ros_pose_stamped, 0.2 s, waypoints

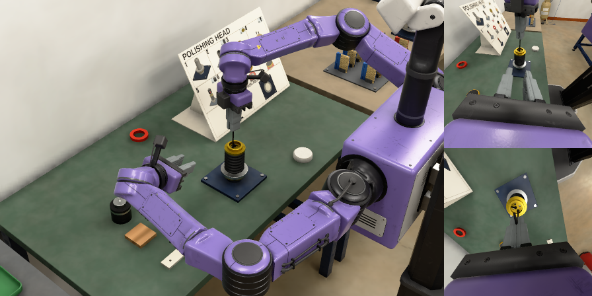R 489 79 210, 0 0 -100, -96 26 0, 3. L 471 303 228, 11 -92 -38, -99 -5 -15, 25. Base. Camera -301 1155 1215, 47 -61 -63, -79 -62 1
right_pose: {position: {x: 0.4895, y: 0.0791, z: 0.2096}, orientation: {x: -0.606, y: 0.795, z: -0.001, w: 0.000}}
right_gripper: {position: 0.0033}
left_pose: {position: {x: 0.4708, y: 0.3032, z: 0.2283}, orientation: {x: 0.573, y: -0.601, z: 0.446, w: 0.334}}
left_gripper: {position: 0.0252}
base: {forward: 0.0000, left: 0.0000, turn_left: 0.000}

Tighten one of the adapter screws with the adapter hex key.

right_pose: {position: {x: 0.4896, y: 0.0794, z: 0.2139}, orientation: {x: -0.619, y: 0.785, z: -0.001, w: 0.000}}
right_gripper: {position: 0.0003}
left_pose: {position: {x: 0.4712, y: 0.3031, z: 0.2281}, orientation: {x: 0.573, y: -0.601, z: 0.446, w: 0.334}}
base: {forward: 0.0002, left: 0.0000, turn_left: 0.000}
